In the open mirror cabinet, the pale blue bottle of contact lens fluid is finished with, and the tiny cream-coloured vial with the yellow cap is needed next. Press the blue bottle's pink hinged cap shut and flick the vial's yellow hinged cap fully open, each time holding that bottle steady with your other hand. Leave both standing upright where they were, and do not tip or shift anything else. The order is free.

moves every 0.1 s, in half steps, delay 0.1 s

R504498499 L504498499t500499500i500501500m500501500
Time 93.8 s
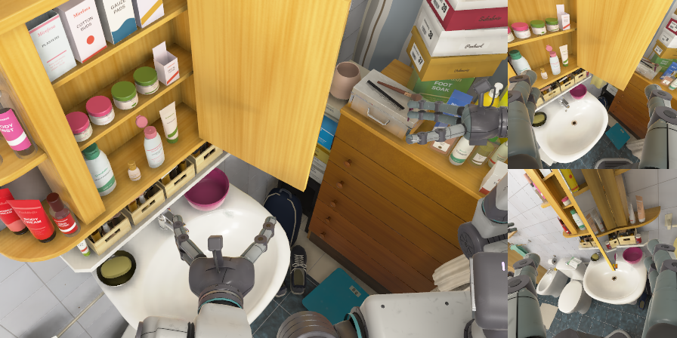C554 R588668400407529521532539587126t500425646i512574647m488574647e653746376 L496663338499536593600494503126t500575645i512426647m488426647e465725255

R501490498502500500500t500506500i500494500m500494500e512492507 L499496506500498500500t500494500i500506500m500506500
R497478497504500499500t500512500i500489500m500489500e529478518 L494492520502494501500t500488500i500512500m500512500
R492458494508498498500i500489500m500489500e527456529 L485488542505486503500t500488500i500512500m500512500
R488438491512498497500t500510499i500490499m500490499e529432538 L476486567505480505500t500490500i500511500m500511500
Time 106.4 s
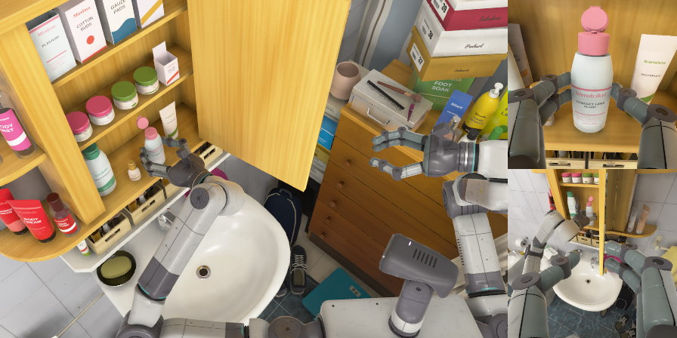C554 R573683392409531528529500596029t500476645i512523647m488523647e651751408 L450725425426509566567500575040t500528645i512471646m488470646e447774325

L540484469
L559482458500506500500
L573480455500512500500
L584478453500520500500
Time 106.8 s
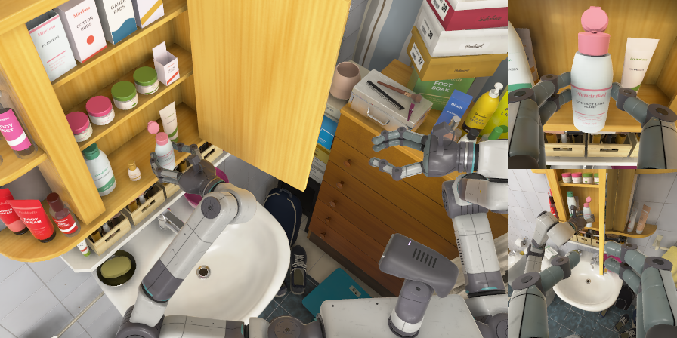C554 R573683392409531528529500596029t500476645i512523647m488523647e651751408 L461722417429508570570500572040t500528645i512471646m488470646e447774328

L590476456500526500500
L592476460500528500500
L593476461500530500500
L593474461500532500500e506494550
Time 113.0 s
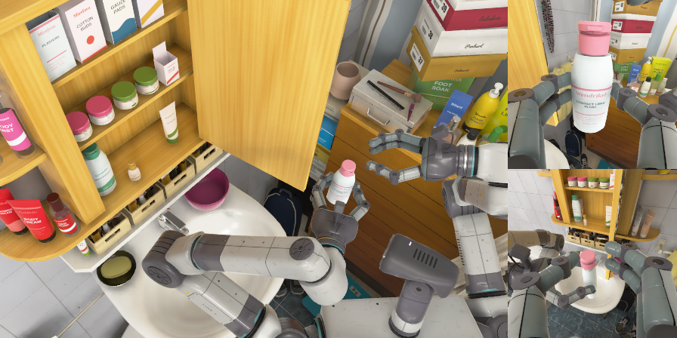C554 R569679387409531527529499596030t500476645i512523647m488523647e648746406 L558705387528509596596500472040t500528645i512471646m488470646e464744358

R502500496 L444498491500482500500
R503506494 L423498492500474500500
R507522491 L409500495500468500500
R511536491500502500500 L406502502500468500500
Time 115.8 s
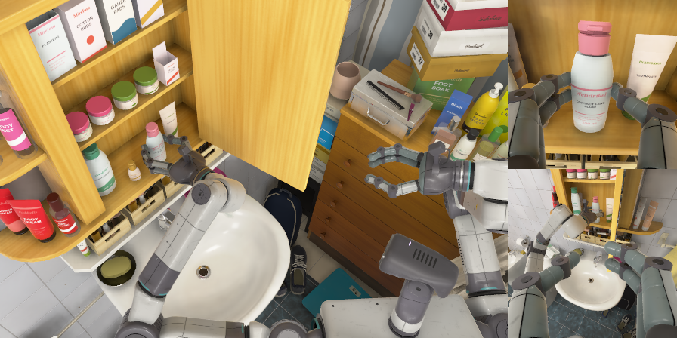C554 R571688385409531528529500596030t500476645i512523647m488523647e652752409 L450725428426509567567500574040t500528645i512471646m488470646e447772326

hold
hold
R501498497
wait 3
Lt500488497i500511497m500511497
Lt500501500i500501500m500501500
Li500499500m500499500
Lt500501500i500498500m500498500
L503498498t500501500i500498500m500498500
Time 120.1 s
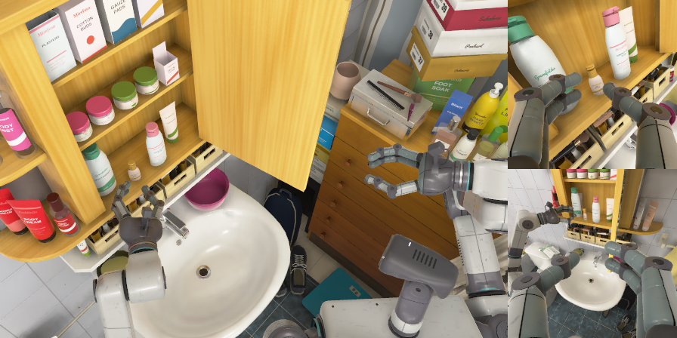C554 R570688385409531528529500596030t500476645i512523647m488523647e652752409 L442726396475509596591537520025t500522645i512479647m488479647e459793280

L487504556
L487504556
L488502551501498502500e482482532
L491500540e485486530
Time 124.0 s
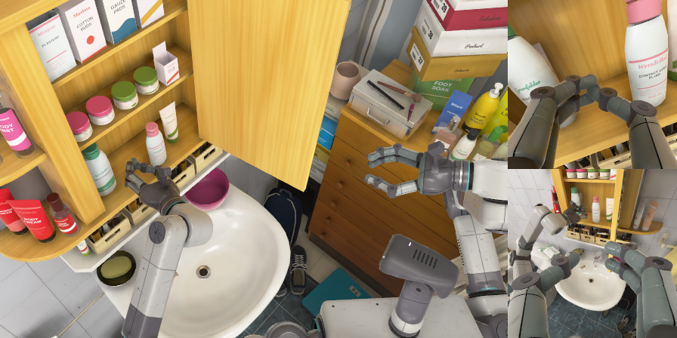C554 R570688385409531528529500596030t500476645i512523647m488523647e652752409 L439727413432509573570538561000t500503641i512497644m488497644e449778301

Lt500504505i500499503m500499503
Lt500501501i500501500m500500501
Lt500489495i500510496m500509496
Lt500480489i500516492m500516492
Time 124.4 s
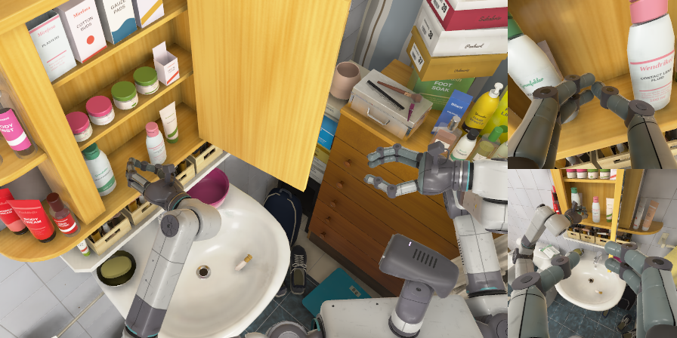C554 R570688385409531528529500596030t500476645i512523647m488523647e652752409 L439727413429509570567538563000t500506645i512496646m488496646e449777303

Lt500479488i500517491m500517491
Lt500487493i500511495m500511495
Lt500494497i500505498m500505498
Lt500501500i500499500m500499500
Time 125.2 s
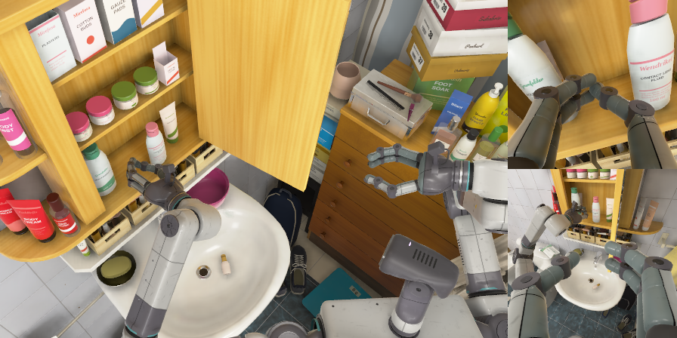C554 R570688385409531528529500596030t500476645i512523647m488523647e652752409 L439727413429509570568538563000t500505644i512497646m488497646e449777303

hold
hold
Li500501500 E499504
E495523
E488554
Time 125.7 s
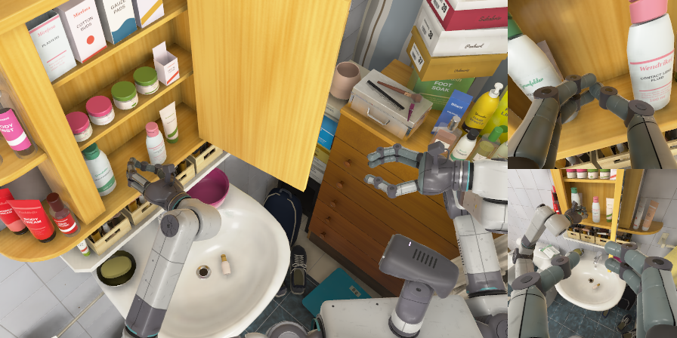C554 R570688385409531528529500596030t500476645i512523647m488523647e652752409 L439727413429509570568538563000t500505644i512497646m488496646e449777303

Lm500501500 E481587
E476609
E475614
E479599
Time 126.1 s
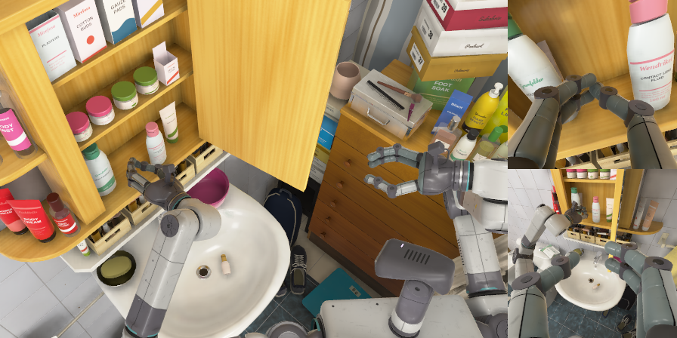C554 R570688385409531528529500596030t500476645i512523647m488523647e652752409 L439727413429509570568538563000t500505644i512497646m488497646e449777303

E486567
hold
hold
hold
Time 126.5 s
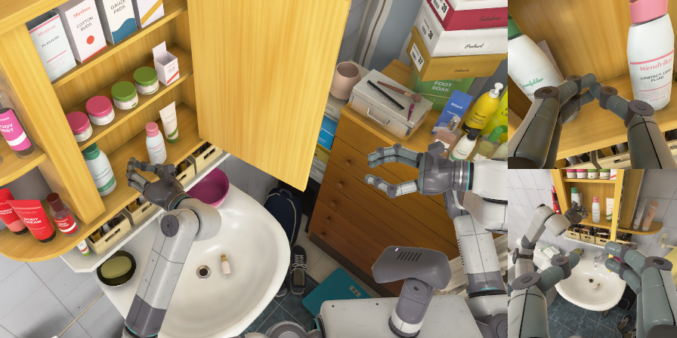C554 R570688385409531528529500596030t500476645i512523647m488523647e652752409 L439727413429509570568538563000t500505644i512497646m488497646e449777303

hold
Lt500498499i500502499m500502499
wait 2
L510496490t500502500i500498500m500498500
L519496482t500513501i500487501m500487501
L537496466t500520501i500484500m500483500
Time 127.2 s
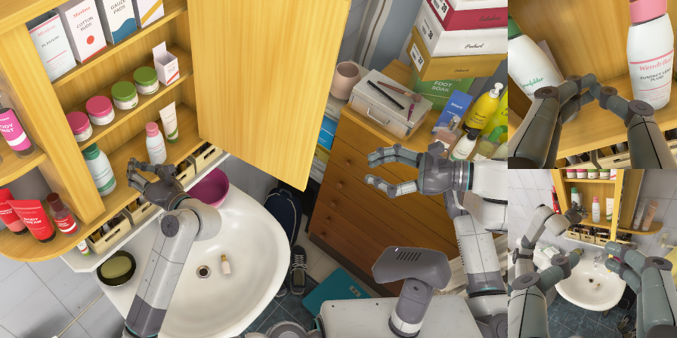C554 R570688385409531528529500596030t500476645i512523647m488523647e652752409 L440727412429509570567538563000t500506644i512496646m488496646e449778302

L552496450t500522501i500477500m500477501
L559502445500500497500
L559514452497502493500
L555534463493502485500m500496500
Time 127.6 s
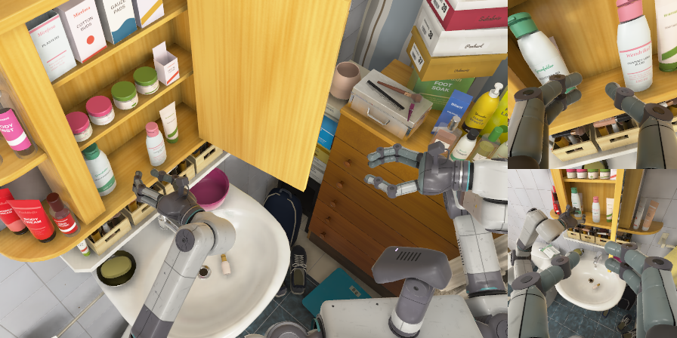C554 R571688385409531528529500596030t500476645i512523647m488523647e652752409 L450728402430510570568537563036t500528645i512475646m488474647e450779298

L547552475490504475500
L540564486488506469500e501504502
L538568490487506467500e499510498
L539570492487506467500
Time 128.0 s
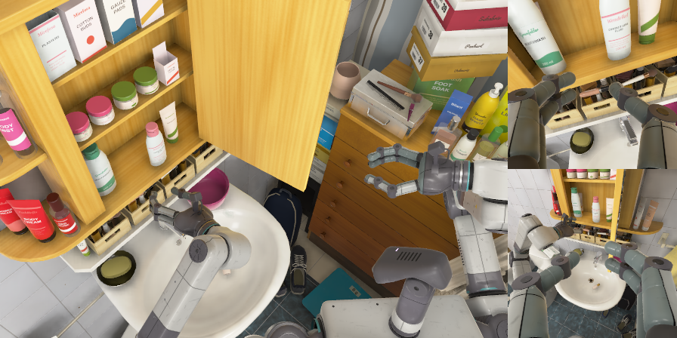C554 R570688385409531528529500596030t500476645i512523647m488523647e652752409 L460741397436528571576528558040t500529645i512472646m488472647e450780297

L537570491487506467500
L537572491485506466500
L537574491485508466500
L537572491485508468500e508510481
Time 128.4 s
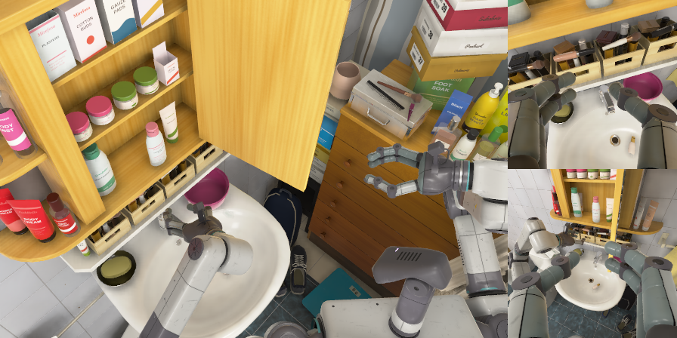C554 R570688385409531528529500596030t500476645i512523647m488523647e652752409 L468757396448550570584515552040t500529645i512472646m488472647e452782293

L536572494485506468500e505512483
L534576498483506473500e504510486
L535586502481508477500
L533592507478510482500
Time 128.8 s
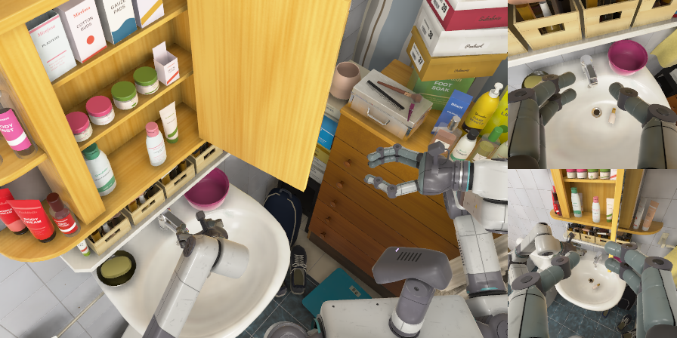C554 R570688385409531528529500596030t500476645i512523647m488523647e652752409 L475775395464567565588502547040t500529645i512472646m488472647e453784289

L533596512474510487500
L531598513473510488500e491488518
L531598516473512488500e487490526
L531600516473512488500e485490533
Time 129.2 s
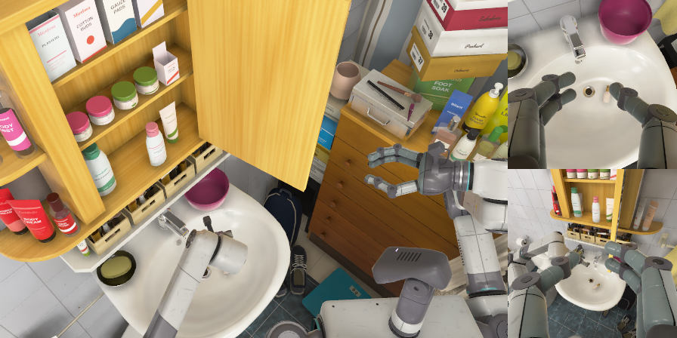C554 R571688385409531528529500596030t500476645i512523647m488523647e652752409 L482797397476582552592502540040t500529645i512472646m488472647e452781291

L530598515476512489500
L531598513476510489500
L531596513474510490500
L528596516474510490500
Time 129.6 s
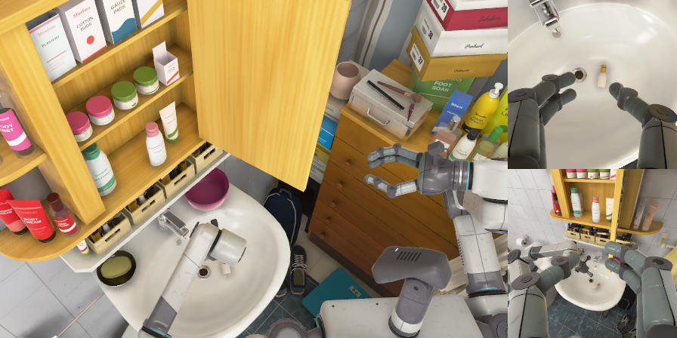C554 R570688385409531528529500596030t500476645i512523647m488523647e652752409 L489819401486592537595501532040t500529645i512472646m488472647e449778300

L524594517476510489500
L517586517476506489500
L507578518475504492500
L501574517477502493500
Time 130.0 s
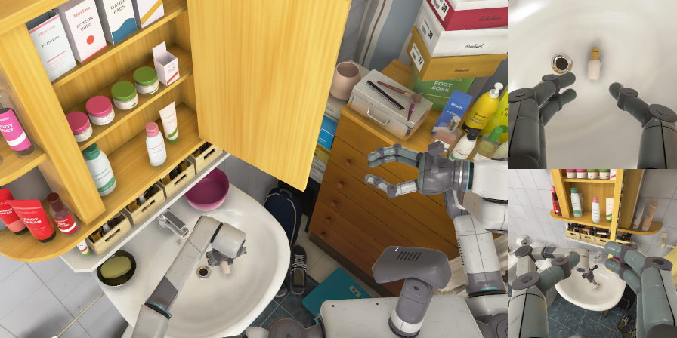C554 R570688385409531528529500596030t500476645i512523647m488523647e652752409 L493840404495598519597500526040t500529645i512472646m488472647e447778315

L499566518479500493500
L498550514483500495500
L498532510488500497500
L500516503
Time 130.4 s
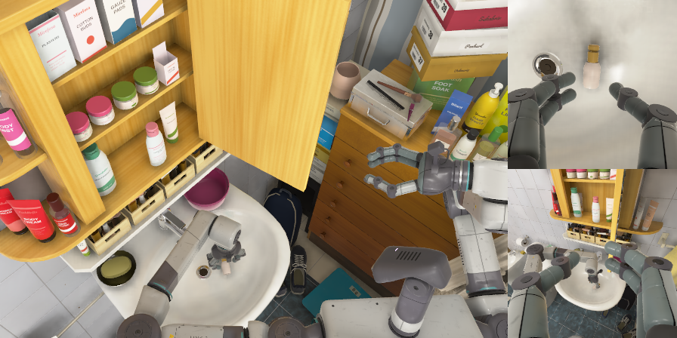C554 R570688386409531528529500596030t500476645i512523647m488523647e652752409 L493854407499600504597500525040t500529645i512472646m488472647e447780325

hold
L502496499
hold
hold
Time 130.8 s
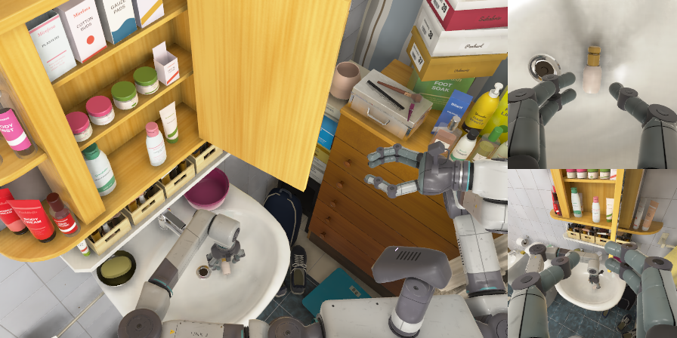C554 R570688385409531528529500596030t500476645i512523647m488523647e652752409 L493855408499600502597500525040t500529645i512472646m488472647e447781326

hold
hold
L500496500
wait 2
L502504499499500498500
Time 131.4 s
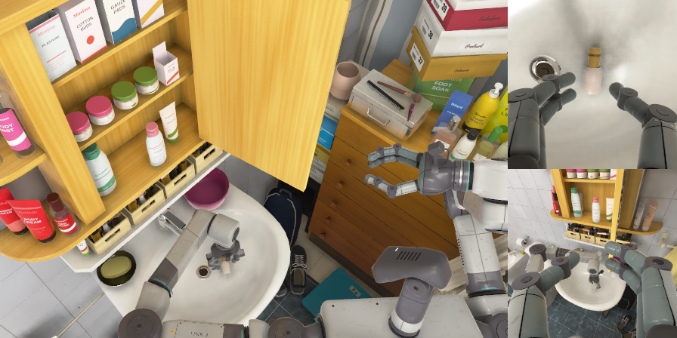C554 R570688385409531528529500596030t500476645i512523647m488523647e652752409 L492855408499600502597500525040t500529645i512472646m488472647e447781326

L503514497497502500500
L503524497497504500500
L505530496497504500500
L502526496497502500500
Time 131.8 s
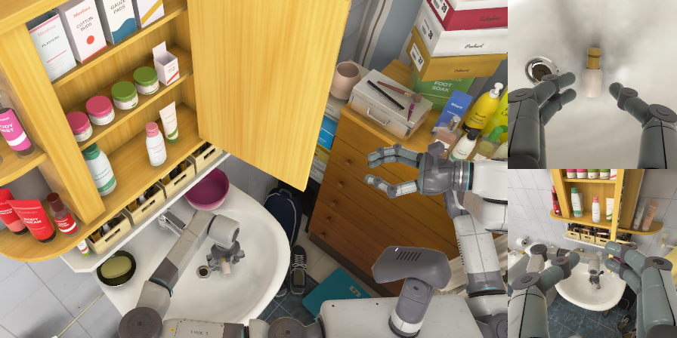C554 R570688385409531528529500596030t500476645i512523647m488523647e652752409 L492860408500600500597500524040t500529645i512472646m488472647e447782328

L500518497
L500510497
L503506497
hold
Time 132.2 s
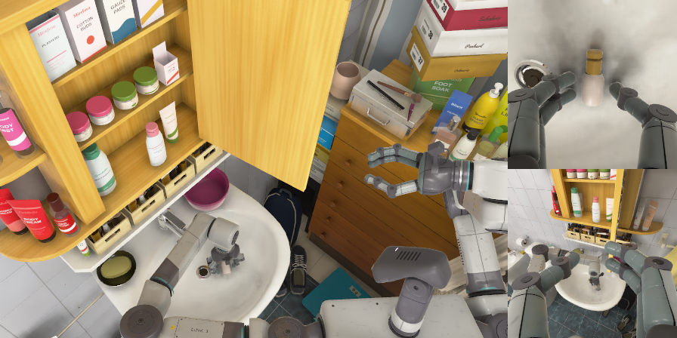C554 R570688385409531528529500596030t500476645i512523647m488523647e652752409 L492864408500600499597500523040t500529645i512472646m488472647e447782329

hold
Lt500497500i500502500m500503500
Lt500495500i500504500m500505500
hold
Lt500495500i500504500m500505500
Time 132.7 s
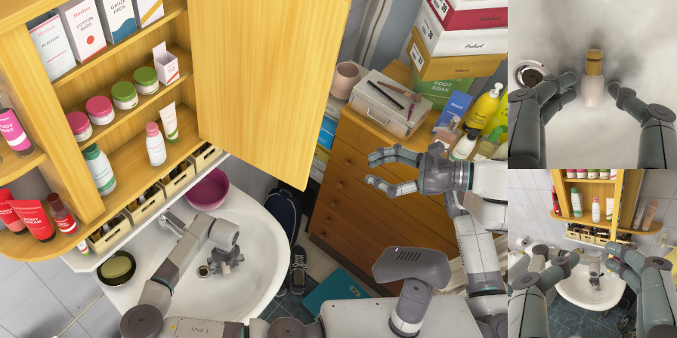C554 R570688385409531528529500596030t500476645i512523647m488523647e652752409 L493864408500600499597500523034t500526645i512474646m488475647e447782329

Lt500495500i500504500m500505500
Lt500495500i500504500m500505500
Lt500495500i500504500m500505500
Lt500495500i500504500m500505500
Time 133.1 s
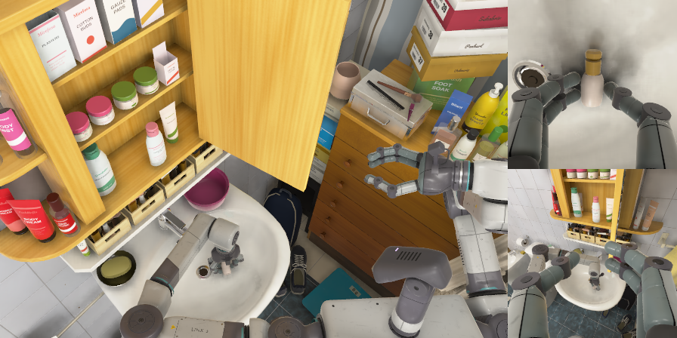C554 R571688385409531528529500596030t500476645i512523647m488523647e652752409 L493864408500600499597500523026t500522646i512478646m488479647e447782329

Lt500501500i500504500m500499500
L500500497t500498499i500501500m500502499
Lt500494498i500503499m500504499
Lt500490497i500504498m500507498
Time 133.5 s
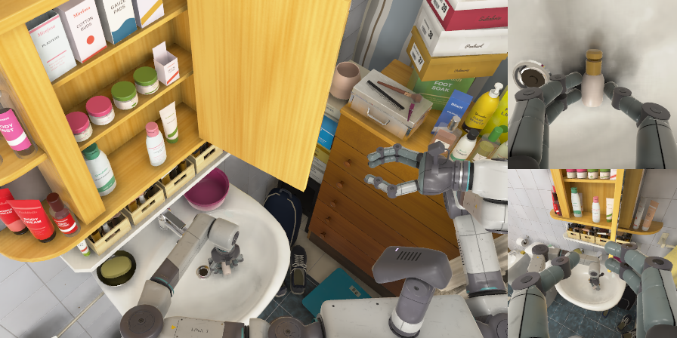C554 R570688385409531528529500596030t500476645i512523647m488523647e652752409 L493864408500600499597500523025t500522645i512480646m488480646e447782329

Li500505498
hold
Lm500507498
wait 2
L502492499
L502484499
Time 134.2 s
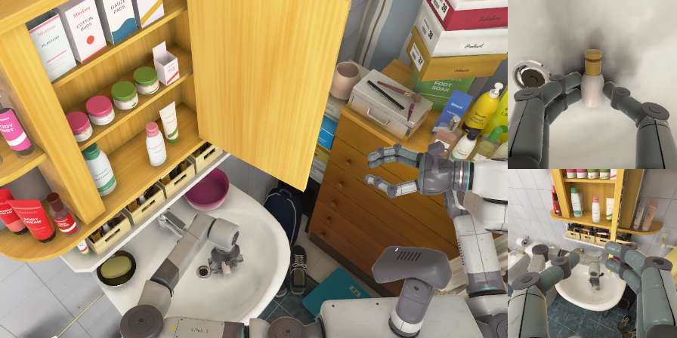C554 R570688385409531528529500596030t500476645i512523647m488523647e652752409 L493864408500600499597500523023t500520645i512480646m488480646e447782329

L502466496503500500500
L502448493506500501500
L504430489511500504500
L506418485518502506500
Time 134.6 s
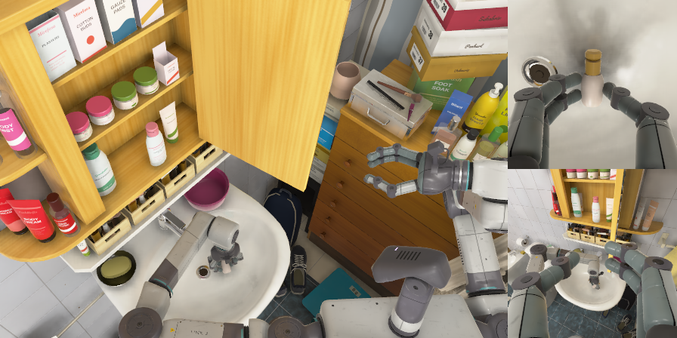C554 R570688385409531528529500596030t500476645i512523647m488523647e652752409 L493856407500600502597499523023t500520645i512480646m488480646e447780324

L503408482523502507500
L499404480526500507500e502494432
L492404481526500507500e507504433
L482404484526502507500
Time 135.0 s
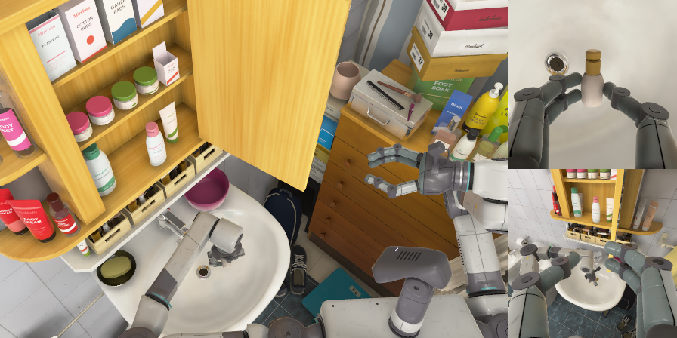C554 R571688385409531528529500596030t500476645i512523647m488523647e652752409 L492837404495598520597500522023t500520645i512480646m488480646e448779309

L470408485525502506500
L463410486525502506500
L460408488525502506500
L458406490525500506500
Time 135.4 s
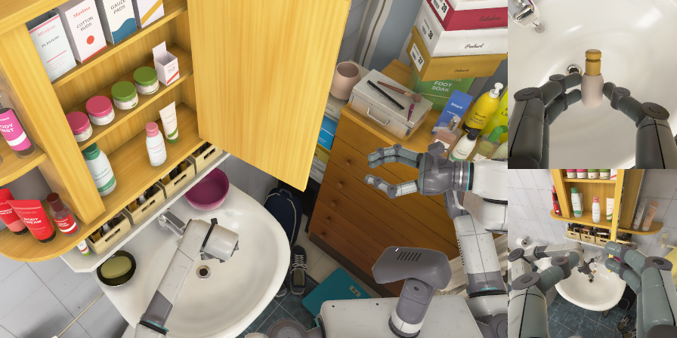C554 R570688385409531528529500596030t500476645i512523647m488523647e652752409 L485817402492592539598500521023t500520645i512480646m488480646e451780293

L460410488525500506500e519522457
L458410490526502507500
L458408490526502507500
L460408488525502506500
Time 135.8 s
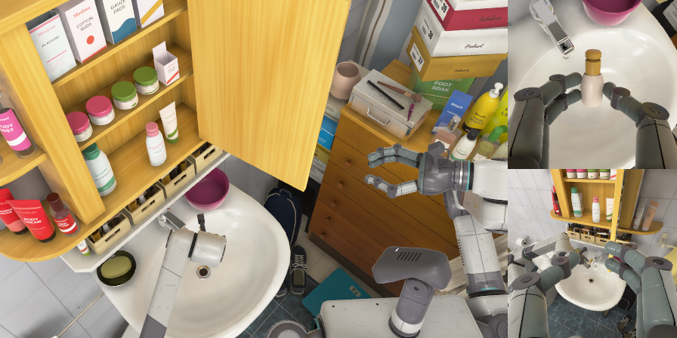C554 R570688385409531528529500596030t500476645i512523647m488523647e652752409 L476797400489582556598500520023t500520645i512480646m488480646e456784283

L462410487525502506500e512520480
L459410487528502506500e512528483
L463418486529504507500e515526480
L466422483531504506500e517528479
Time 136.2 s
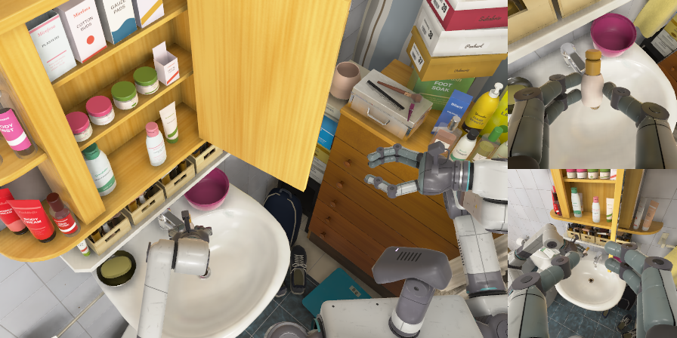C554 R570688385409531528529500596030t500476645i512523647m488523647e652752409 L466778399487569571598499518023t500520645i512480646m488480646e459789279

L465422482532506505500e516534482
L465424482535506505500e517536486
L468426482533506507500e514534492
L468426482532506505500e509532498
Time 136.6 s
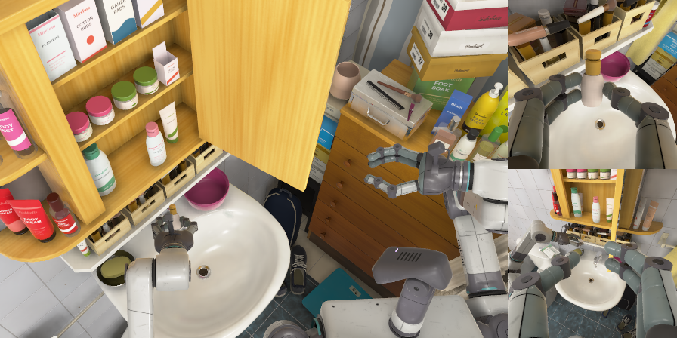C554 R570688385409531528529500596030t500476645i512523647m488523647e652752409 L458762396488549586599499514023t500520645i512480646m488480646e462796275

L465424482535506505500e507532505
L466426483535506505500e503530510
L464430490531506506500
L462436497528504506500
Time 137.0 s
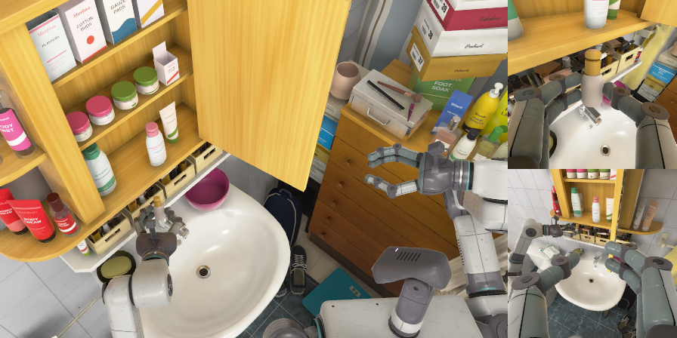C554 R570688385409531528529500596030t500476645i512523647m488523647e652752409 L451746393491527596600499509023t500520645i512480646m488480646e463802277

L461448508523502507500
L464460516518500506500
L471470515514500504500
L483478511510500502500
